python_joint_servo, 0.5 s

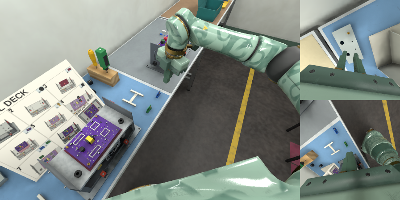R joints 74 39 -71 98 -139 113 81, 483 -179 245, 2 10 -99, -89 -45 -6, 0. L joints 26 77 -44 73 107 -79 22, 355 606 99, 1 -2 -100, 14 -99 2, 22. Torso joints 417. Base. Camera 112 -17 645, 58 -14 -80, -24 -97 0
right.servo_j([1.298, 0.687, -1.245, 1.704, -2.419, 1.967, 1.412])
right.gripper.move(0.000)
left.servo_j([0.456, 1.346, -0.762, 1.276, 1.875, -1.376, 0.376])
left.gripper.move(0.022)
torso.move(0.417)
base.move(0.000, 0.000, 0.000)

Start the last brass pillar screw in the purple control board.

right.servo_j([1.298, 0.687, -1.246, 1.705, -2.419, 1.968, 1.413])
left.servo_j([0.704, 1.041, -0.745, 0.789, 1.731, -1.487, 0.288])
